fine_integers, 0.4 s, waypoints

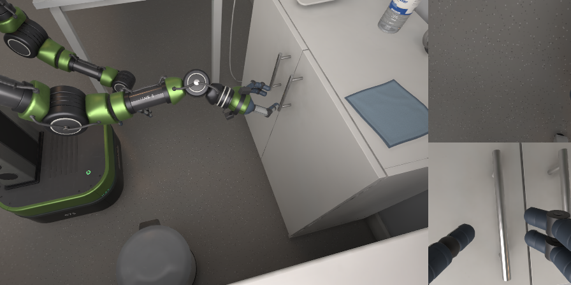R 862 -239 684, 91 16 -37, -18 98 0, 45, tips 0 -32 145, 12 30 146, -12 30 146. L 384 71 305, 22 0 -97, -97 0 -22, 126, tips 0 75 145, 12 -74 147, -12 -74 147. Camera 571 -688 1304, 12 47 -87, 97 -24 1
86201,-23918,68352,-1758,19473,1121,4487,0,-3163,14512,1151,3034,14638,-1151,3034,14638,38441,7124,30515,-21017,21021,-2394,12610,0,7519,14543,1152,-7410,14652,-1151,-7410,14652

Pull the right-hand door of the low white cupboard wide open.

89474,-23261,68283,-1715,19459,1133,3783,0,-2891,14513,1151,2680,14638,-1151,2680,14638,38433,7124,30459,-21020,21027,-2373,12610,0,7519,14542,1152,-7410,14652,-1151,-7410,14652
